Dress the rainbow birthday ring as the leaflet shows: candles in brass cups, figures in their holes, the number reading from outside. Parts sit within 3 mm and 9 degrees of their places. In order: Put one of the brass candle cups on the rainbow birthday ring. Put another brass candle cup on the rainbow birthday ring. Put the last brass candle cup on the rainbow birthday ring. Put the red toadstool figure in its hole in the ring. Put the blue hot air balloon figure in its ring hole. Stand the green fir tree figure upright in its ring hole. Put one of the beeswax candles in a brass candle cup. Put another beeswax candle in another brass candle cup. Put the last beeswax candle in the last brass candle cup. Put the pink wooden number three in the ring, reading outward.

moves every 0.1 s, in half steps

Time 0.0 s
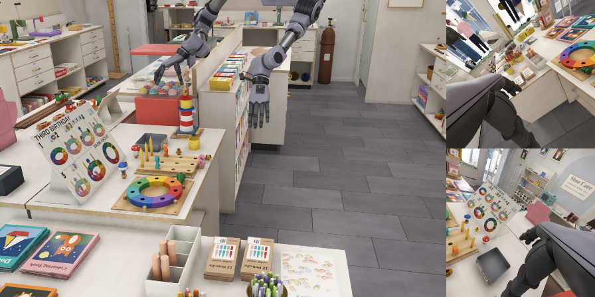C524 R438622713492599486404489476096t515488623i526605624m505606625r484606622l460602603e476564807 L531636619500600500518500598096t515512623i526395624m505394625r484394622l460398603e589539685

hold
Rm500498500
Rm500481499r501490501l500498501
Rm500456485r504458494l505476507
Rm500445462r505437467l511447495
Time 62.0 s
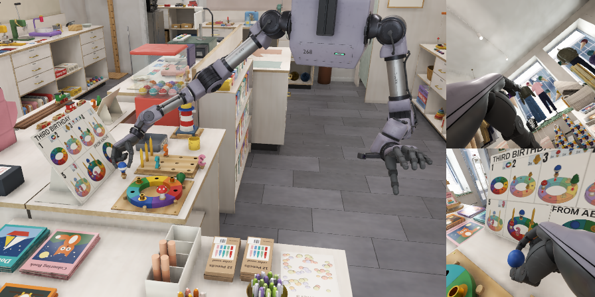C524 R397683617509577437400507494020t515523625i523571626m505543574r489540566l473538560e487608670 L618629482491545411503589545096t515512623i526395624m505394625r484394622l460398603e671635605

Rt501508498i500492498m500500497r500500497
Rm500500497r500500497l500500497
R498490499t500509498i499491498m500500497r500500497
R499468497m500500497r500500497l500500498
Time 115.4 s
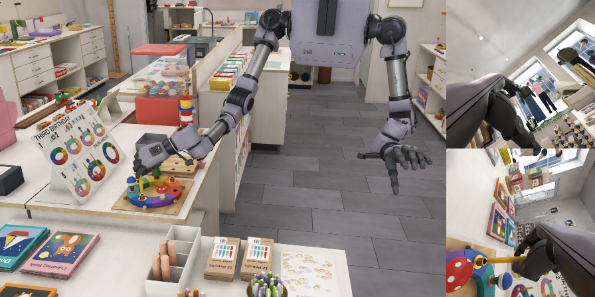C524 R426666563443576532434481428001t515534624i521557625m505544569r489541561l473539556e518619628 L618629482491545411503589545096t515512623i526395624m505394625r484394622l460398603e671635605

R501508498504500502500
R501508498504500502500t500503500i500496499
R500508500
R500510500
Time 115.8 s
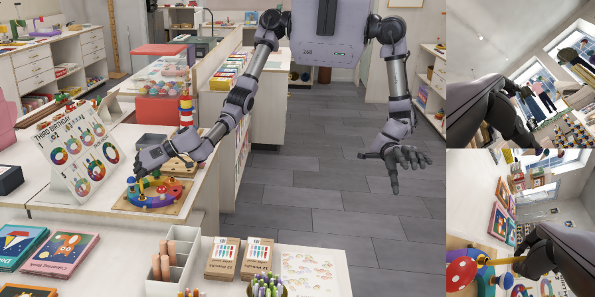C524 R426667562442574534434482427001t514534624i521556626m505544569r489541561l473538555e517619627 L618629482491545411503589545096t515512623i526395624m505394625r484394622l460398603e671635605

R500512500t501504499
R500512500
R500510500
hold
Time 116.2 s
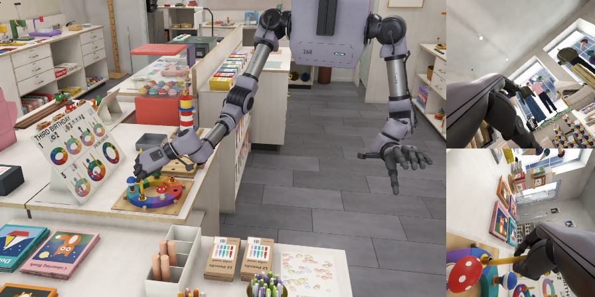C524 R426669562442574534434482427000t514535624i521557626m505544569r489541561l473538555e517618626 L618629482491545411503589545096t515512623i526395624m505394625r484394622l460398603e671635605

hold
hold
hold
hold
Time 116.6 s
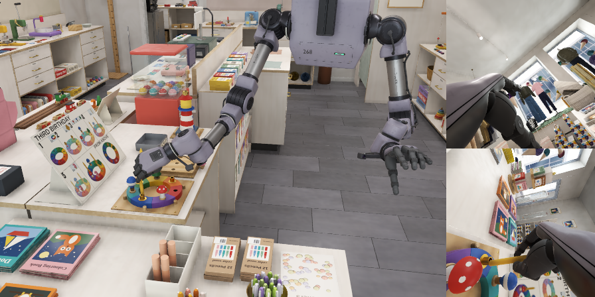C524 R426669562442574534434482427000t514535624i521556626m505544569r489541561l473538555e517618626 L618629482491545411503589545096t515512623i526395624m505394625r484394622l460398603e671635605

R502502501
hold
hold
hold
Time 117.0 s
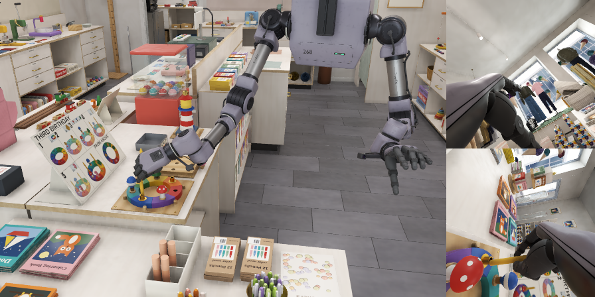C524 R426670562442574534434482427000t514536624i521555626m505544569r489541561l473538555e517618627 L618629482491545411503589545096t515512623i526395624m505394625r484394622l460398603e671635605

R500490500
R500482500501500498500
R500484500
Rt502503499i500497499
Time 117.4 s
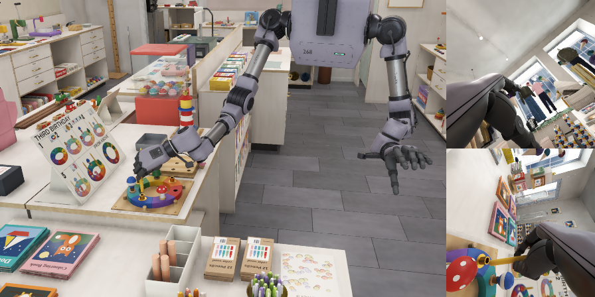C524 R426667562443575534434482427000t515536624i521555625m505544569r489541561l473538555e517619627 L618629482491545411503589545096t515512623i526395624m505394625r484394622l460398603e671635605

hold
Rt501502499
hold
hold
hold
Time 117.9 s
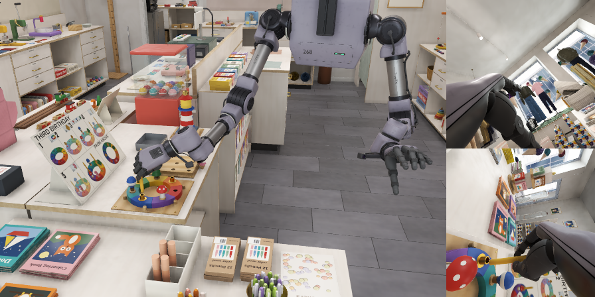C524 R426667562443575534434483427000t515535624i521555626m505544569r489541561l473538555e517619627 L618629482491545411503589545096t515512623i526395624m505394625r484394622l460398603e671635605

R498498499
hold
hold
hold
R500502500497500501500
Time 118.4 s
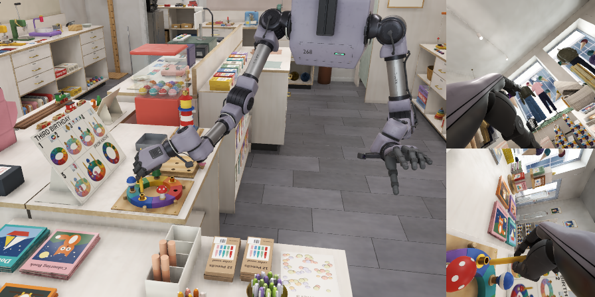C524 R426667562443575534434483427001t515534624i521556626m505544569r489541561l473538555e517619627 L618629482491545411503589545096t515512623i526395624m505394625r484394622l460398603e671635605

R500504500496500503500
R502504501496500503500
R502504501495500502500
R500504500
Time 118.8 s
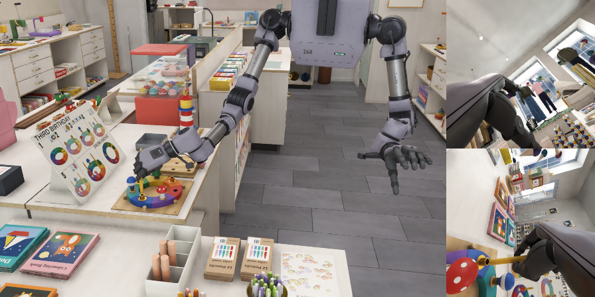C524 R426667562442575532434479428001t515534624i521556626m505544569r489541561l473538555e518619628 L618629482491545411503589545096t515512623i526395624m505394625r484394622l460398603e671635605

R499506502495500502500
hold
R501504503497500501500
R500502500497500501500
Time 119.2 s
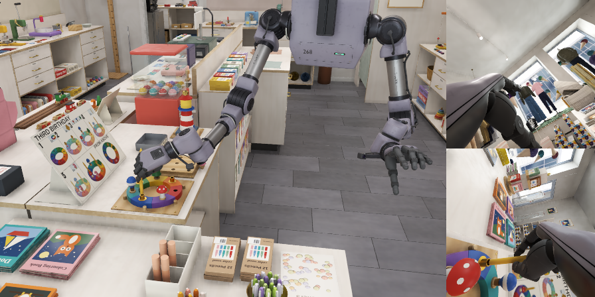C524 R426668562441575530434477428001t515534624i521556626m505544569r489541561l473538555e518620629 L618629482491545411503589545096t515512623i526395624m505394625r484394622l460398603e671635605

hold
hold
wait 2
R500502500
R500506500
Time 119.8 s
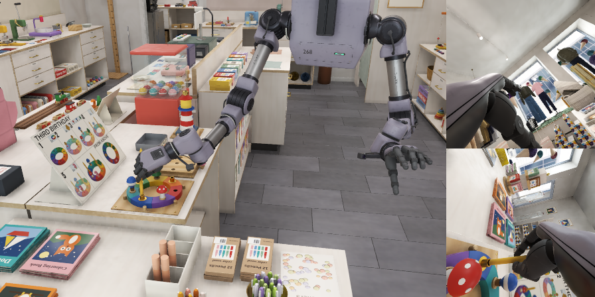C524 R426669562441575529434476428001t515534624i521556626m505544569r489541561l473538555e518620629 L618629482491545411503589545096t515512623i526395624m505394625r484394622l460398603e671635605

R500508500
R500510500
R500510500
R500508500
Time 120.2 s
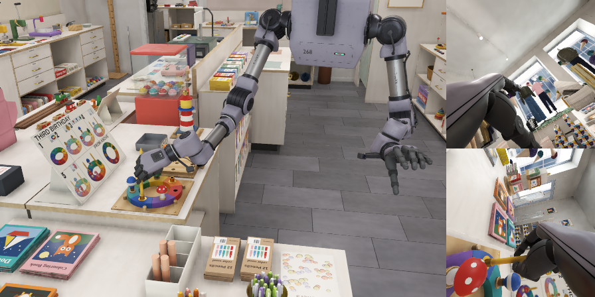C524 R426671562441575529434476428001t515534624i521556626m505544569r489541561l473538555e517620629 L618629482491545411503589545096t515512623i526395624m505394625r484394622l460398603e671635605

hold
hold
R500506500
R500512500
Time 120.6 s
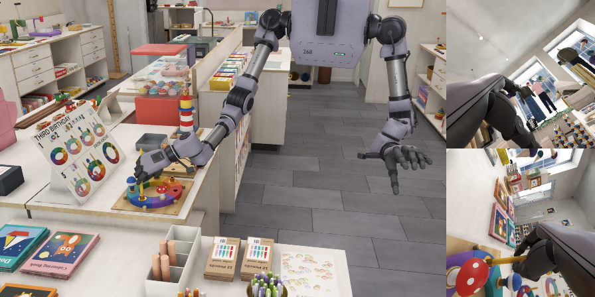C524 R426672562441575529434476428001t515534624i521556626m505544569r489541561l473538555e517619628 L618629482491545411503589545096t515512623i526395624m505394625r484394622l460398603e671635605

R500512500
R500510500t500503500i500497499
Rt500501500i500499500
R500504500t501500500i500501500
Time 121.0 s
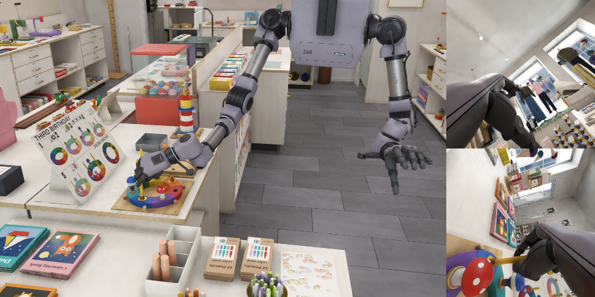C524 R426673562441575529434476428001t514534624i521557626m505544569r489541561l473538555e517619628 L618629482491545411503589545096t515512623i526395624m505394625r484394622l460398603e671635605

R500504500501500498500t501499500
Ri500501500
R500498500t500498500
Rt500497500i500503500
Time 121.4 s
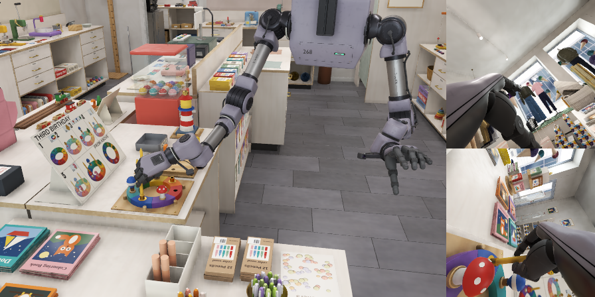C524 R426674562441575530434477428004t515532624i521558626m505544569r489541561l473538555e517618627 L618629482491545411503589545096t515512623i526395624m505394625r484394622l460398603e671635605

Rt500493500i501508500m500500502r500500501l500500501
Rt500495500m500500503r500499503l500499503
Rm500500504r500499504
Rt499500500l500499503
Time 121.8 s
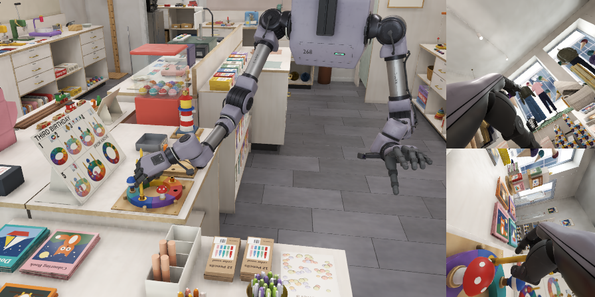C524 R426674562441575530434477428013t515527624i522566626m505543573r489540565l473538558e517618627 L618629482491545411503589545096t515512623i526395624m505394625r484394622l460398603e671635605

Rt500501500i500500499m500500502
Rr500500501l500500501
hold
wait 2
R509488496t500498500i500501500
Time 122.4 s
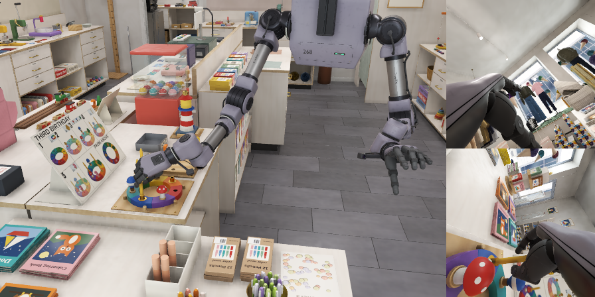C524 R426674562441575530434477428012t515528624i522566625m505543574r489540566l473537559e517618627 L618629482491545411503589545096t515512623i526395624m505394625r484394622l460398603e671635605

R520474492
R535462489498500499500t500499500
R544456498496504500500
R548468534488512498500
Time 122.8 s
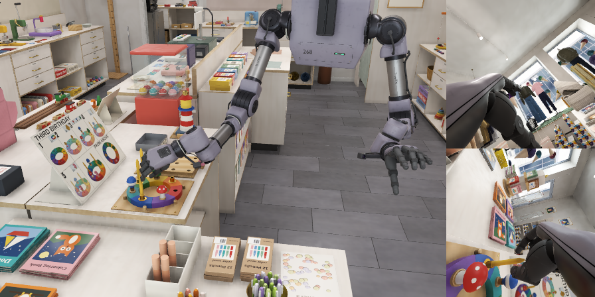C524 R434665561442576528433475430014t515526624i522567625m505543574r489540566l473537559e522623630 L618629482491545411503589545096t515512623i526395624m505394625r484394622l460398603e671635605

R546484571480518494500
R532496591476522490500
R511498587472522488500
R491498579472522485500
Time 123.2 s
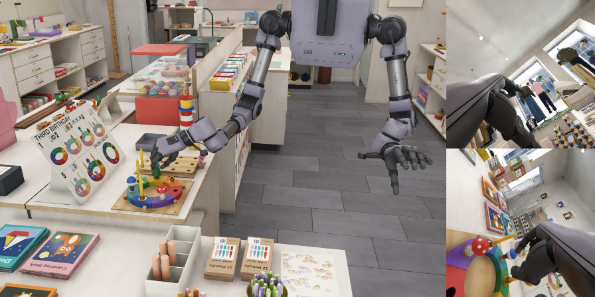C524 R440665578452585521421469447014t515526624i522567625m505543574r489540566l473537559e528632647 L618629482490545411503589545096t515512623i526395624m505394625r484394622l460398603e671635605

R479498575472522485500
R471498573472522484500
R470498572472522484500
R469498569472522484500
